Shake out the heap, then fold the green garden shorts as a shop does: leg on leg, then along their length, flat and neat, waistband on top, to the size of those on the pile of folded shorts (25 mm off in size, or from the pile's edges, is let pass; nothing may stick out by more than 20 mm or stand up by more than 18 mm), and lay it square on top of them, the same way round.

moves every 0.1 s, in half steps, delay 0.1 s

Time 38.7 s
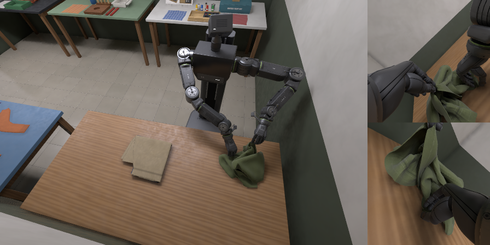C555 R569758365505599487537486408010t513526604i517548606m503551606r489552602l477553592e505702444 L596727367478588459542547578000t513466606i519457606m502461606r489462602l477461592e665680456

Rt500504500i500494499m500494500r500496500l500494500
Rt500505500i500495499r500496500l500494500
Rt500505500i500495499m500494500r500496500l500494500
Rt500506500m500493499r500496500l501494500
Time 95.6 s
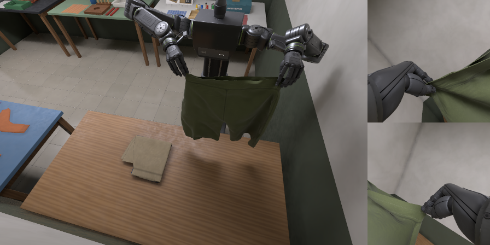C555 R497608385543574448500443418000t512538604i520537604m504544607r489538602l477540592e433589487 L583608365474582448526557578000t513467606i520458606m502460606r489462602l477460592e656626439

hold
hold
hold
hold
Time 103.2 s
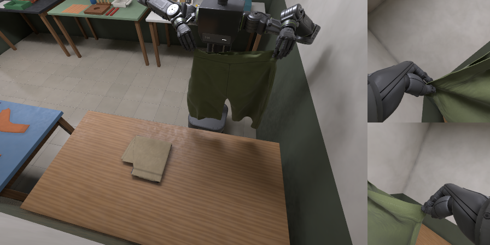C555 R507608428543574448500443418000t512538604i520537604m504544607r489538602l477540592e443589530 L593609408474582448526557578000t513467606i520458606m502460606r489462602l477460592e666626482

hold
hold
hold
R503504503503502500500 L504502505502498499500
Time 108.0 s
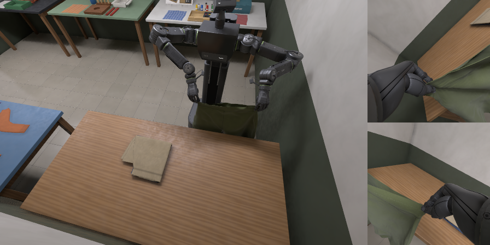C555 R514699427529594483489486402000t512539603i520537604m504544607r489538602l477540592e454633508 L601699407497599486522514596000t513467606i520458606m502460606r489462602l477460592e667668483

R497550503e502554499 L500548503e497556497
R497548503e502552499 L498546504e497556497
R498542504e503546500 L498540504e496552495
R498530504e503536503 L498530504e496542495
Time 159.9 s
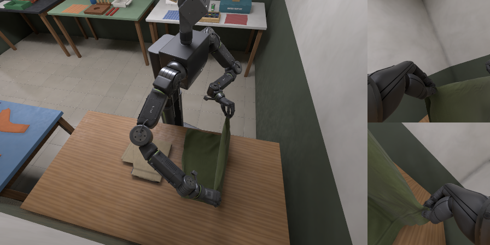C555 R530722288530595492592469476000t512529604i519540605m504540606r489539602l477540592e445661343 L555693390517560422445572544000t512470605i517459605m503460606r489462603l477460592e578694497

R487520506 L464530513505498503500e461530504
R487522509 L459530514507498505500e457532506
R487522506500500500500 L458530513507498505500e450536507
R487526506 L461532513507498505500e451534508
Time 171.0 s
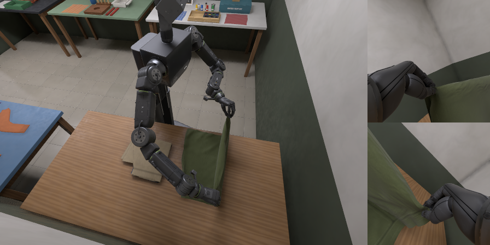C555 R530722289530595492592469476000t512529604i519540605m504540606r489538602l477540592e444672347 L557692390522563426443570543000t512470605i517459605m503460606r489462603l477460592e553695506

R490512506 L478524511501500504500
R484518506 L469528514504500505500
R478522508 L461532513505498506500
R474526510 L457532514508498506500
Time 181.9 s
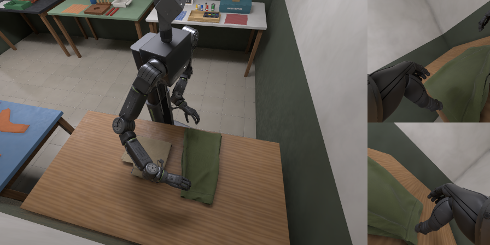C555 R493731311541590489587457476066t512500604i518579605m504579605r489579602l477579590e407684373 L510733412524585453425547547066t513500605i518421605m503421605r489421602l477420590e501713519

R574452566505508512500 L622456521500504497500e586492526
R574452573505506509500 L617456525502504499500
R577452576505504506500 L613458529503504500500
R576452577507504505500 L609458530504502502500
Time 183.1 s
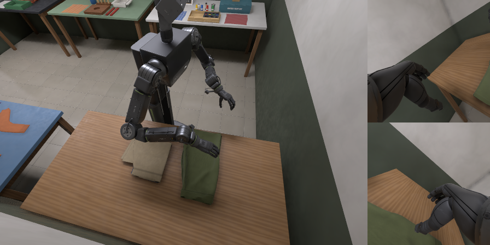C555 R529711349530595496590470467066t512500604i518579605m504579605r489579602l477580590e423691369 L563713426517591462425537555066t513500605i518421605m503421605r489421602l477420590e539701529

R585462609508500501500 L585456543512500505500e562444525
R581464607508498501500 L579458542512500505500e555444526
R574468603507498502500 L571462542510500505500e546448526
R559474586506498500500 L554468535508500503500e534458521
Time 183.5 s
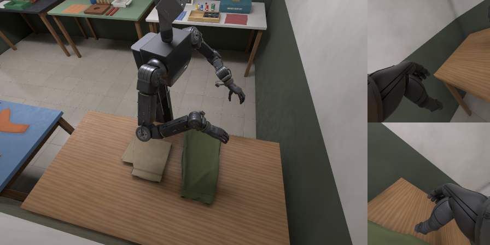C555 R544705366529596501590473466066t512500604i518579605m504579605r489579602l477580590e441699372 L578706433514594469424530558066t513500605i518421605m503421605r489421602l477420590e549691533

R541480562 L536476527505500503500
R524488537503500500500 L519484515
R510494518 L507492508
hold
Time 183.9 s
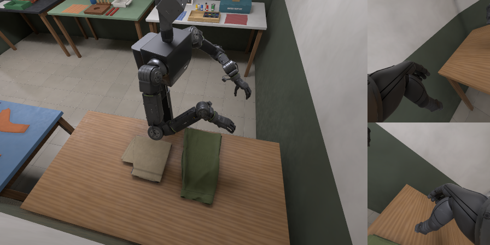C555 R553701379529596503590474465066t512500604i518579605m504579605r489579602l477580590e454703376 L586701438511596473423526559066t513500605i518421605m503421605r489421602l477420590e554685537

hold
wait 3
R497500500 L497500500
L496498498
R499500498
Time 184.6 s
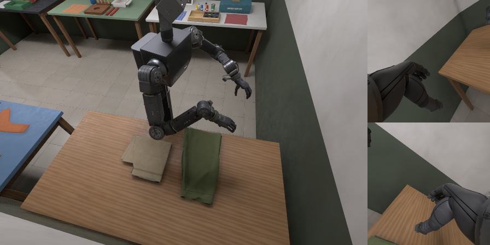C555 R553701379529596504590475465066t512500604i518579605m504579605r489579602l477580590e455703376 L586701438512596473423526559066t513500605i518421605m503421605r489421602l477420590e554685537

L497498500
hold
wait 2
B500502496
B501506489
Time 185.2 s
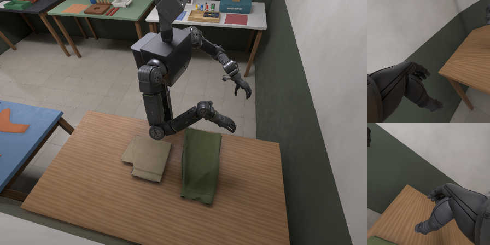C555 R553701379529596504590475465066t512500604i518579605m504579605r489579602l477580590e454703377 L586701438512596473423526559066t513500605i518421605m503421605r489421602l477420590e554685537

B502510480
B503515471
B504519463
B504523456
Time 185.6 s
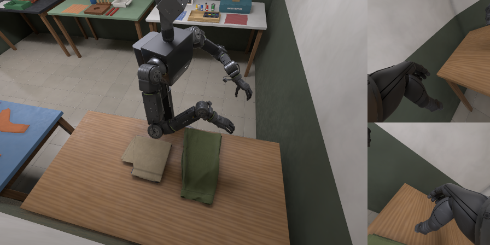C555 R550701377529596502588474459066t512500604i518579605m504579605r489579602l477580590e451703382 L587701433510596472427526564066t513500605i518421605m503421605r489421602l477420590e563685533

B505526449
B506529442
B507532436
R498500501 B508535431
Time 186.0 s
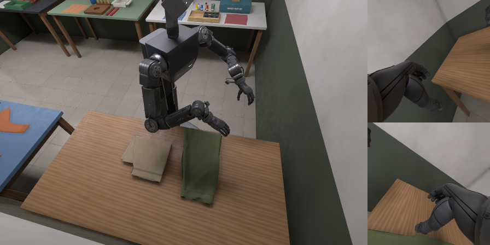C555 R544701373529596498582474448066t512500604i518579605m504579605r489579602l477580590e447703390 L587701425506596471436526573066t513500605i518421605m503421605r489421602l477420590e576685528

B509538426
B510540422
B510541418
B510542416
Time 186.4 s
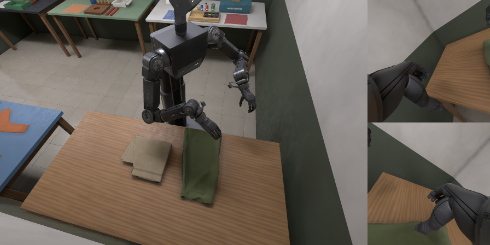C555 R532701369528596492569474432066t512500604i518579605m504579605r489579602l477580590e441703406 L586701410500596471453526584066t513500605i518421605m503421605r489421602l477420590e596685513

B510543415
B510543414
B511543414
B511543415
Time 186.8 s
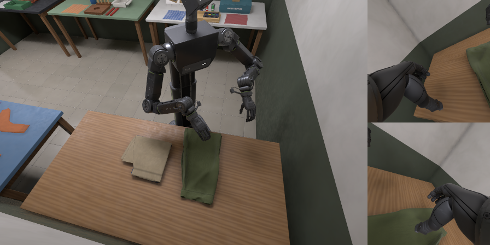C555 R518701368525596486550474417066t512500604i518579605m504579605r489579602l477580590e439703426 L581701395493596472475526593066t513500605i518421605m503421605r489421602l477420590e616685492

B510542417
B509540420
B509538424
B508537428
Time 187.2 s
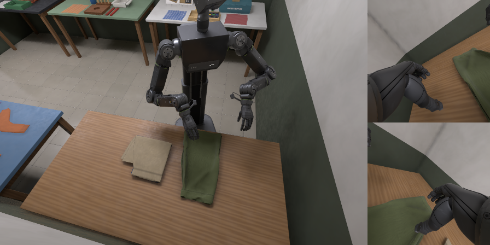C555 R504701370520596479526475407066t512500604i518579605m504579605r489579602l477580590e443703450 L571701379485596475501526597066t513500605i518421605m503421605r489421602l477420590e632685460

B508534433
B507531438
B506528445
B505525451
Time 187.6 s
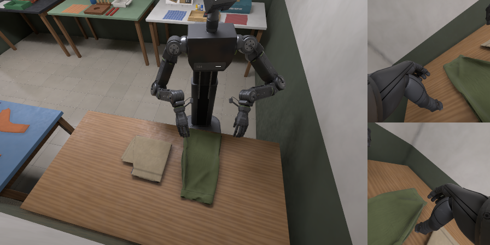C555 R494701374516596476508475404066t512500604i518579605m504579605r489579602l477580590e449703464 L561701370481596478520526595066t513500605i518421605m503421605r489421602l477420590e637685439

B504521459
B503517467
B502512475
B502508483
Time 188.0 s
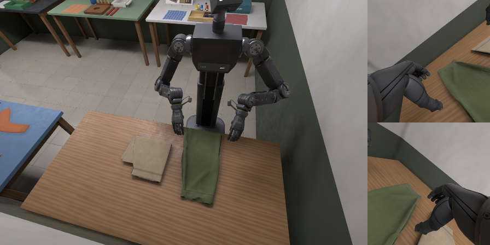C555 R488701378513596474497475403066t512500604i518579605m504579605r489579602l477580590e454703471 L555701366478596480530526592066t513500605i518421605m503421605r489421602l477420590e638685427

B501504492
hold
hold
R503506497503502500500 L493506498502500499500
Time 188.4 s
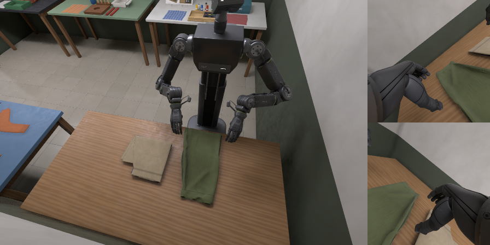C555 R487701378512596474494475403066t512500604i518579605m504579605r489579602l477580590e454703471 L554701365478596481532526591066t513500605i518421605m503421605r489421602l477420590e638685425

R508514491503504500500 L486514491503498497500
R516532476508508501500 L474534480507498496500
R522550465513510502500 L462550469510496494500
R528568457517514501500 L453568461515494490500
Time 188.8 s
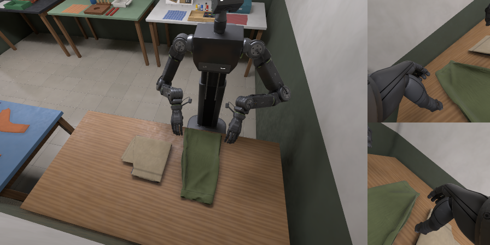C555 R489705376511597477492477403066t512500604i518579605m504579605r489579602l477580590e458704468 L551705363479596483532523592066t513500605i518421605m503421605r489421602l477420590e632688423

R530580455520516501500 L450580458516494488500
R527588458521518503500 L453588461518494487500
R525592465521518503500 L458592467518494487500
R519594473521518503500 L469594477518494487500
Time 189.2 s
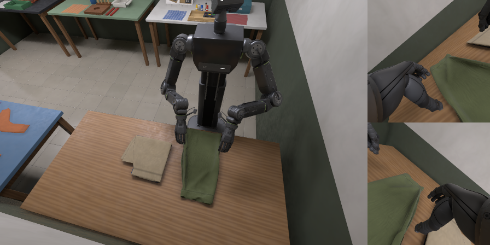C555 R493717369509599486484488402066t512500604i518579605m504579605r489579602l477580590e465705463 L544717357485599491530513594066t513500605i518421605m503421605r489421602l477420590e622691420

R515596481520518501500 L478596484516492488500
R508598491514512501500e512498484 L488600492512494492500
R505600496507508502500e496496495 L495600497506496495500
R498596501 L498596501
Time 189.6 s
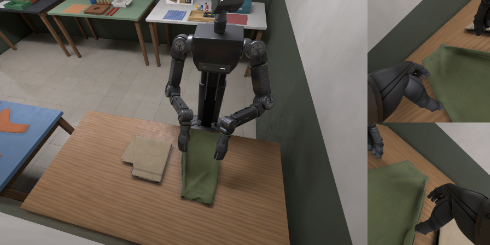C555 R496736365507600498474500403066t512500604i518579605m504579605r489579602l477580590e471705458 L540736353493600502527500596066t513500605i518421605m503421605r489421602l477420590e611695419

R498586504 L501586504
R498566504 L501564504
R500544503 L503544503
R501522502 L501524502
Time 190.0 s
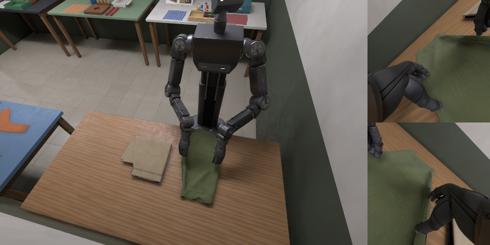C555 R495749365507600498473500404066t512500604i518579605m504579605r489579602l477580590e472706460 L539748353494600502526500596066t513500605i518421605m503421605r489421602l477420590e609697421

hold
hold
hold
hold
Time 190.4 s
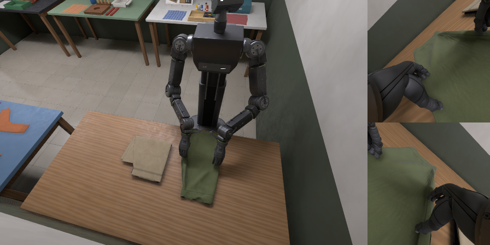C555 R496752365507600498473500404066t512500604i518579605m504579605r489579602l477580590e472706460 L540752353493600502526500596066t513500605i518421605m503421605r489421602l477420590e608698421

hold
hold
L500496500
hold
hold
L500498503
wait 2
R501504502 L500504503e502496493
R504508502 L501508502e500496494
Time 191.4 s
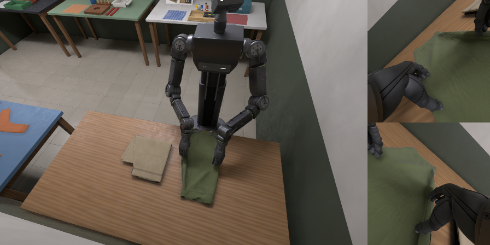C555 R496752365507600498473500404066t512500604i518579605m504579605r489579602l477580590e472706460 L539751353493600502526500596066t513500605i518421605m503421605r489421602l477420590e608698421

R507514499 L501514502
R510516499e498494489 L501518502500502500500
R510516499e492492485 L500518503
R507514499e490492485 L500514503
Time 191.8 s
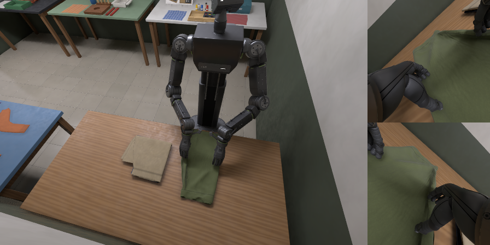C555 R497754365507600498473500404066t512500604i518579605m504579605r489579602l477580590e473706459 L540754353493600502527500596066t513500605i518421605m503421605r489421602l477420590e608697421

R504508499502500499500 L498508501
R501504502
hold
hold
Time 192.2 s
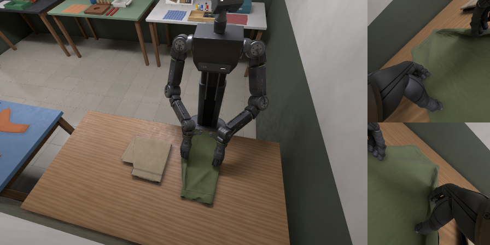C555 R498756364507600499473500404066t512500604i518579605m504579605r489579602l477580590e472705458 L539756353494600502527500596066t513500605i518421605m503421605r489421602l477420590e607698421

hold
L500500503
R501502502r500500499 L500502503
R501506502 L500506503
R501508502 L501506502
R501508502r500501500 L501506502
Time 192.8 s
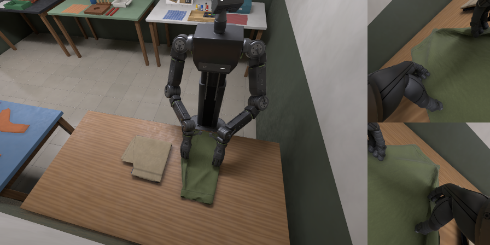C555 R498757364507600499473500404066t512500604i518579605m504579605r489579602l477580590e472705458 L540757353494600502527500596066t513500605i518421605m503421605r489421602l477420590e607698421

R501506502 L500506503
R500506503 L498506501
R498506501 L498506501
hold
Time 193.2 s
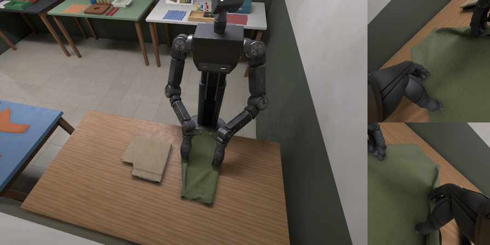C555 R498758364507600498473500404066t512500604i518579605m504579605r489580602l477580590e472705458 L539757353494600502527500596066t513500605i518421605m503421605r490421602l477420590e606698421

hold
L500504503
Rm499500501 Lr500501500
Lm501501500
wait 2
R500504503
hold
L498506501
Lm500501501
R500506500
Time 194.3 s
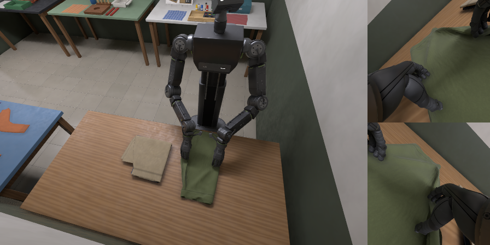C555 R498758364507600498473500404066t512500604i518579605m503579605r489580602l477580590e472705458 L539758353494600501527500596066t512500605i518421605m503421605r490421602l477420590e606698421

L500504503
Lr499500501
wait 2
Rt501502500i500499500r500498500 Lr500499500
Rt500506500i500495500m500495500r500494500l500496502 Lt500495500i500505500m500505500r500503500l500504502
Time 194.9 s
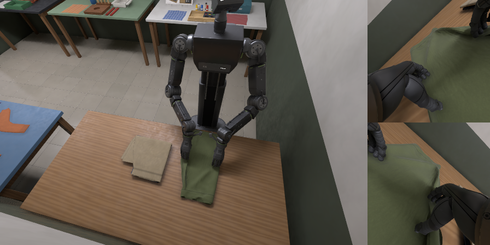C555 R498758364507600498473500404065t512500604i518578605m503578605r489579602l477580590e472705457 L539758353494600501527501596066t512500605i518421605m503421605r489421603l477420590e606698421

hold
R500506503t500506500i500495500m500495500r500494500l500496501 Lt500495500i500505500r500504500l500504501
Rt500506500i500494500m500495500r500494500l500494501 Lt500495500i500505500m500505500r500504500l500505501
Rt500506500r500494500l500494500 Lt500495500i500505500m500505500r500504500l500506500
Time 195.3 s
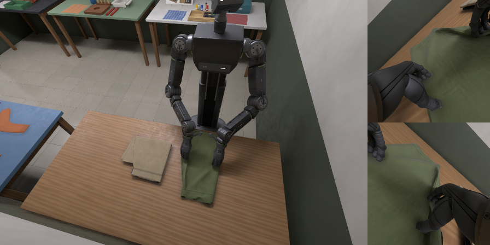C555 R498758364507600498473500404056t512505604i517574605m503575605r489572602l477574592e472705457 L539758353494600501527501596058t512496604i518427605m503424605r490424602l477426592e606698421

Rt500506500i500494500m500495501r500495500l500495500 Lt500495500i500505500m500505500r500504500l500505500
Rt500506500i500494500m500495501r500495500l500496500 L501506502t500495500i500505500m500505500r500505500l500505500
Rr500495500l500495500 Lt500495500i500505500m500505500l500505500
Rt500505500i500495500m500495500r500495500l500495500 Lt500495500i500505500m500505500r500505500l500505500
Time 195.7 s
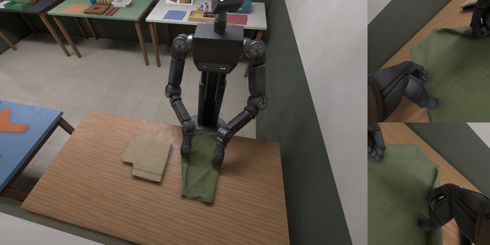C555 R498758364507600498473500404048t512510604i518569605m503571605r489566602l477567592e472705458 L539758353493600501527501596051t513493604i518432605m503428605r490428602l477433592e606698421

Rt500505500i500495500m500495500r500495500l500496500 Lt500495500i500505500m500505500r500505500l500505500
Ri500495500r500495500l500495500 Lt500495500i500505500r500505500l500505500
Rt500504500i500495500m500495500r500496500l500495500 Lt500495500i500505500m500505501r500505500l500505500
Rt500505500i500495500r500496500l500495500 Lt500495500i500505500r500505500l500505500
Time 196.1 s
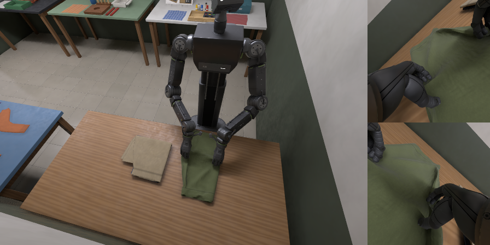C555 R498758364507600498473500404042t512513604i518566605m503568605r489560602l477560592e472705457 L539758353493600501527501596044t513491604i518436606m503433605r490433602l477439592e606698421

Ri500495500m500496501r500495500l500495500 Lt500495500i500506500m500505500r500505500l500505500
R500508503t500505500i500495500m500496501l500495500 Lt500495500i500506500m500505500r500505500l500505500
Rt500505500i500495500m500496501r500495500l500495500 Lt500495500i500506500m500505500r500505500l500505500
R500506503t500505500i500495500m500495500r500495500l500495500 Lt500494500i500507499m500505500r500505500l500505500
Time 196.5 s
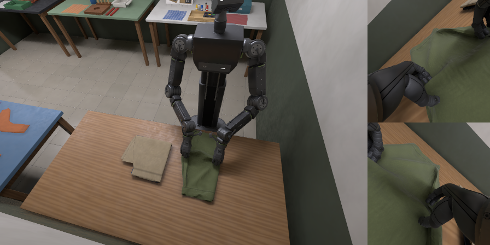C555 R498758364507600498473500404035t512515605i518562606m503564605r489556602l477554592e472705457 L539758353493600501527501596036t513488605i518441606m503438605r490438602l477445592e606698421

Rt500506500i500494500m500495500r500495500l500495500 Lt500494500i500507499m500505500r499505500l500505500
Rt500506500i500494500m500495500r500495500l500495500 Lt500494500i500507500r499505500l500505500
Rt500507500i500494500r500494500l500495500 L500504503t500494500m500504501r500505500l500505500
Rt500508499i500493499m500496500r500494500l500495500 Lt500493500i499506500m500504501r500505500l501506500
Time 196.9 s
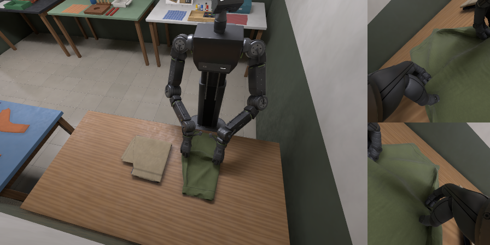C555 R498758364507600498473500404029t512518605i518558606m504560605r489551603l477549592e472705457 L539758353493600501527500596029t513486605i518446606m503442605r489443602l476451592e606698421

Rt500509499i500493499m500496500r500494500l500494500 L500506503t500492499i499508499m500505500r500506500l501506500
Ri500493499m500496500r500493499l500494500 Lt500491499i500508499m500506500r500506500l501506500
Rt500507500i500494500m500496501r500493499 Li500508499m500505500r500506500l500505500
Rt500502500i500494500m500496501r501493499 Lt500497500i500508499m500505500r500506500
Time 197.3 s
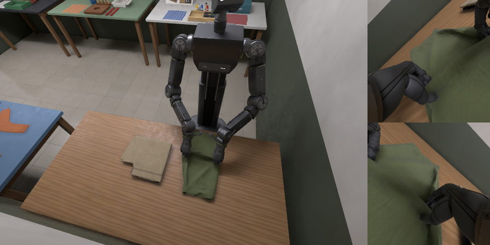C555 R498758364507600498473500404019t512522605i518553606m504555605r489544603l477541592e472705457 L539758353493600501527500596018t513482605i518453606m503448605r489450603l477458592e606698421

Ri500493499m500496500 Li500508499m500505500r500506500
Ri500492499m500495500r501496499l500499500 Li500508498m500505500r500506499
R501506504i500494499m500495500 Lm500505500r500507499
Ri500498499m500495500 L501504504m500505500r500507499
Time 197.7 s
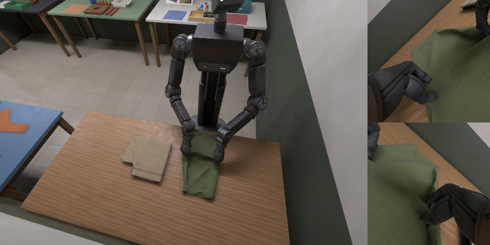C555 R498758364507600498473500404017t512520605i518549606m504551605r489540603l477540592e472705457 L539758353494600502527500596015t513483605i518458606m503453605r489456603l476460592e606698421

Rm500495500 Lm500505500
Rm500495500 L501506504m500505500
Rt501512498i499495499m500499499r500502500l500504500 Lm500505500
Rt502520495i499491497m500497498 Lt500487498i499504499m501501499
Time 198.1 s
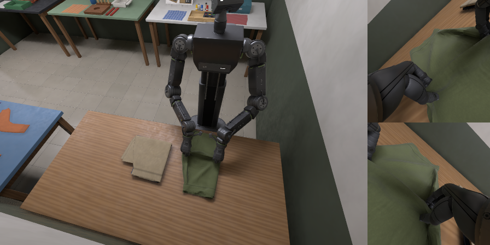C555 R498758364507600498473500404014t512521605i518548606m504548606r490540602l477540592e472705457 L539758353494600502527500596012t513484605i518459605m503458606r489461602l476460592e606698421

Rt503527491i499487495m500495497l500503500 Lt501478495i498508497m501503498
Rt502525491i499487495 Lt502471492i498512495m501505497
L501504502t502472491
Li499511495m500505498
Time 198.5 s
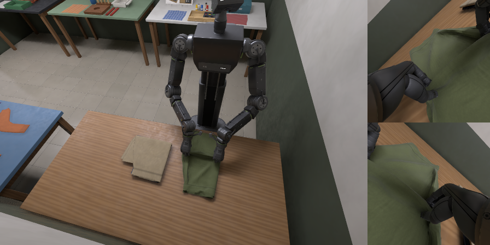C555 R498758364507600498473500404008t513527605i518547606m503548605r489542603l477543592e472705457 L539758353494600502527500596004t513477605i517461605m504460604r489461602l476460592e606698421

Rm500494498r500498500l500499500 L500506500t502475491i499512494
hold
R500506503t502523492i499487495 Lt502474491m501505498
hold
hold
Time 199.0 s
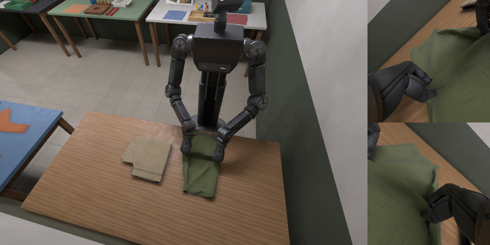C555 R498757364507600498473500404005t514528605i518546606m503547605r489542603l477542592e472705457 L539758353494600502527500596003t514477605i519461605m504461605r489461602l476460592e606698421

R498506501t501522491i498487495m501494498r500498499l500499500 Lm500505497
hold
Rr501497499
Rm500494497l500499500
Lm501505498
Rt501523491
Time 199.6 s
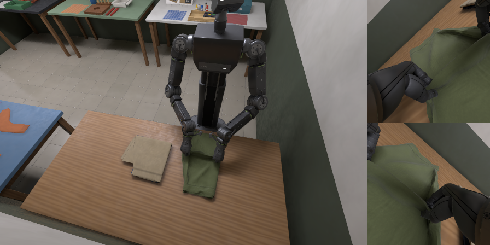C555 R498757364507600498473500404005t514528605i517546606m503546605r489542603l477541592e472705457 L539758353494600502527500596003t514477605i519461605m503461605r489461602l476460592e606698421

Ri500486494
hold
R500506503i498487495
Rr501495498
hold
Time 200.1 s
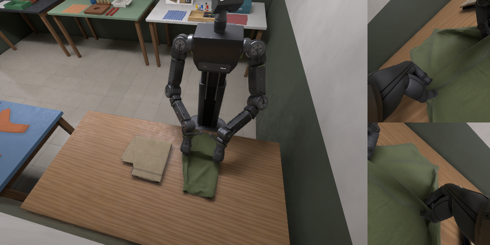C555 R498757364507600498473500404004t515528605i521543605m503546605r489542603l477541592e472705457 L539758353494600502527500596003t514477605i519461604m504461605r489461602l476460592e606698421

Rm501494498 Lt501473491
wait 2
R498502501i498487495 L500500500m500506497
R498496501l500499500 L500496500
R498486501500500500500 L500486500
